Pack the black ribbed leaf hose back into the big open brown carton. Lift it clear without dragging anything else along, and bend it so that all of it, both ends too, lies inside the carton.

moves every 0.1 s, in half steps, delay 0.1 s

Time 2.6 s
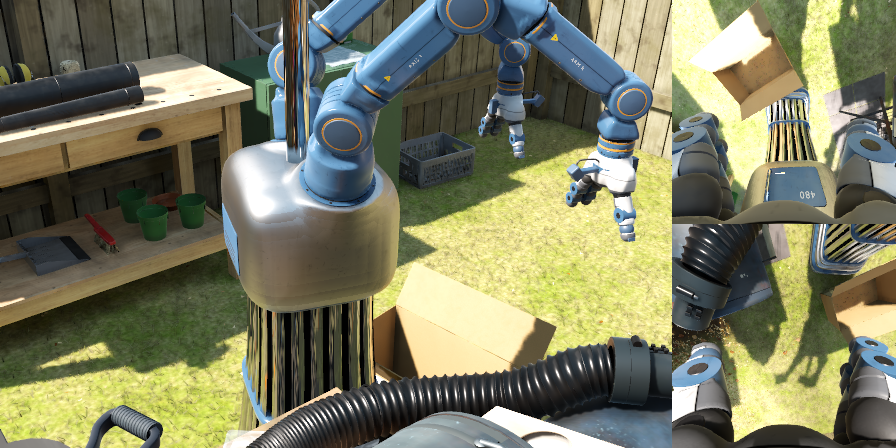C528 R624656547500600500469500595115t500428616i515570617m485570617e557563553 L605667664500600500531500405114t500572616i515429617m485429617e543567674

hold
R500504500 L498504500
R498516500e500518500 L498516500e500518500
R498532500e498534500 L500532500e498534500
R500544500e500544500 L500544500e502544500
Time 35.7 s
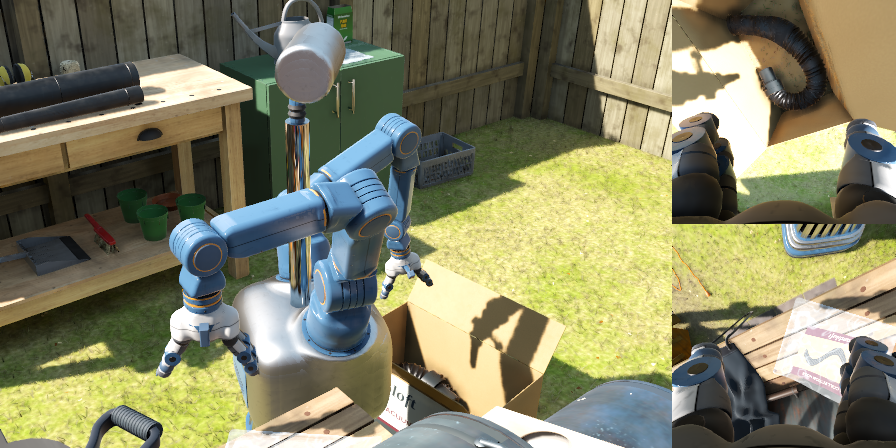C528 R453698493500600500599500514115t500428616i515570617m485570617e516647537 L559813730518598505407518469114t500572616i515430617m485431619e546684711

hold
hold
hold
hold
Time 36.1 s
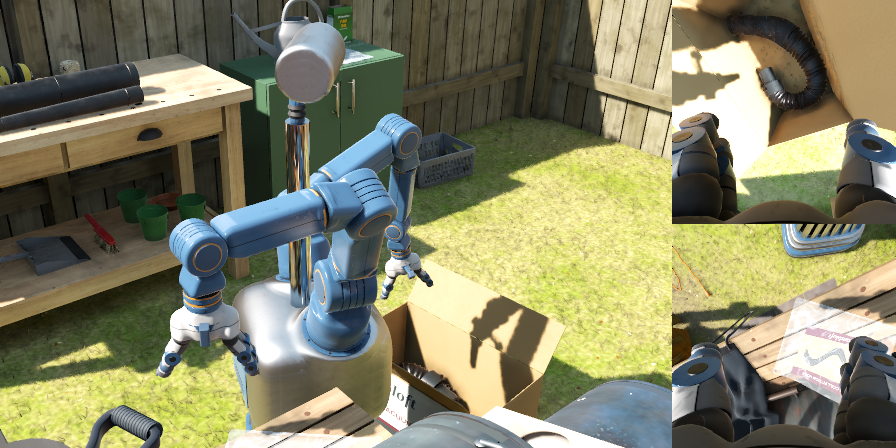C528 R453698493500600500599500514115t500428616i515570617m485570617e516647537 L559813730518598505407518469114t500572616i515430617m485431619e546684711

Lm500498499
hold
hold
Lm500499499
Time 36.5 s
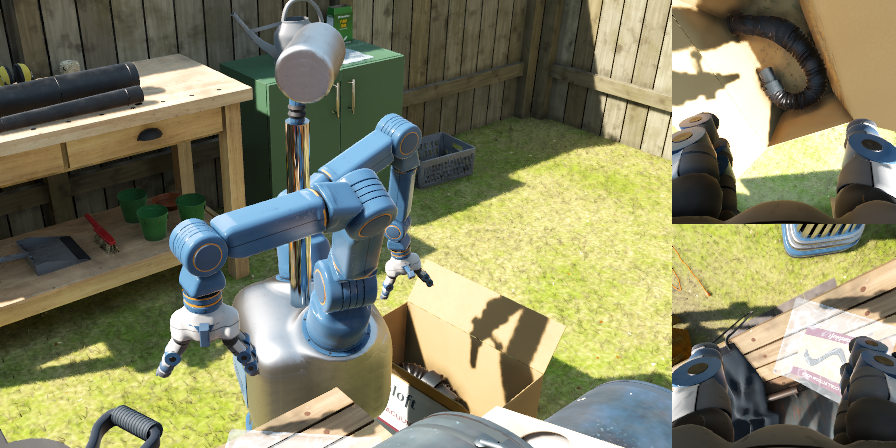C528 R453698493500600500599500514115t500428616i515570617m485570617e516647537 L560813730518598505407518469114t500572616i515430617m485431619e546684711

Lm500499499
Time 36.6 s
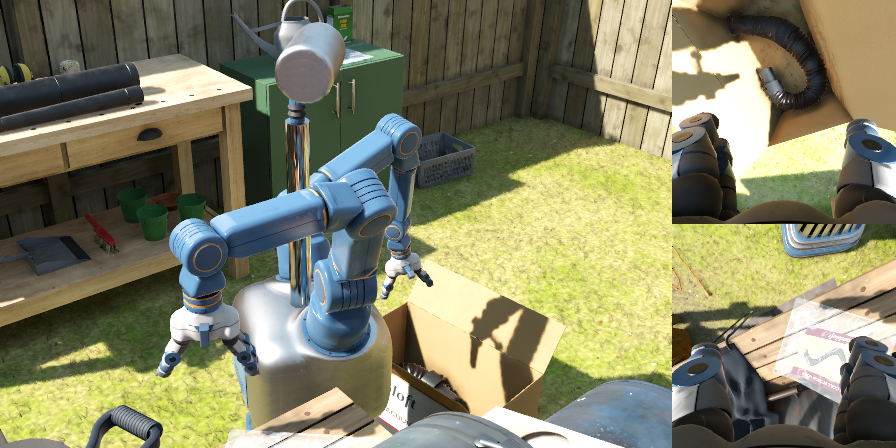C528 R453698493500600500599500514115t500428616i515570617m485570617e516647537 L560813730518598505407518469114t500572616i515430617m485431619e546684711

hold
Lm500497498
done
